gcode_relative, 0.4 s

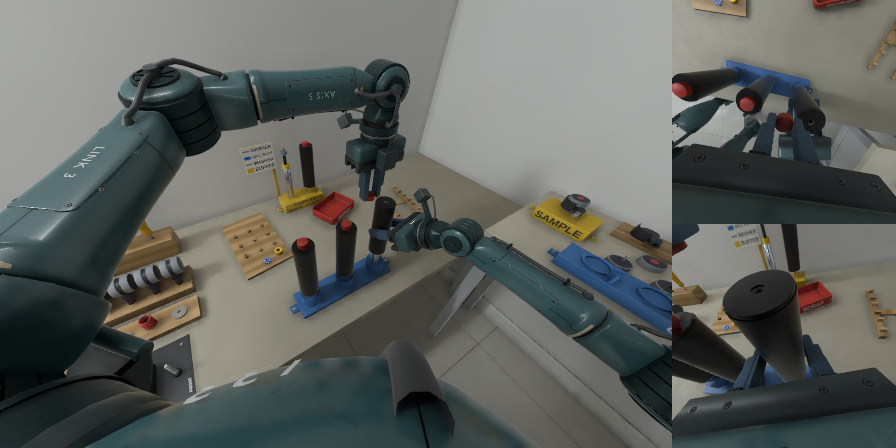R 555 17 181, 47 73 -50, 84 -54 0, 49. L 526 56 308, -1 1 -100, 71 -70 -1, 23. Base. Head 15 43. Camera 110 21 601, 70 19 -69, 26 -97 0

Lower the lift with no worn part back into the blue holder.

T1 G91 G1 X-0.3 Y-0.2 Z-16.6 A0.0 B0.0 C0.0 S38.7
T2 G91 G1 X24.9 Y-31.1 Z-6.6 A0.0 B0.0 C0.0 S0.0
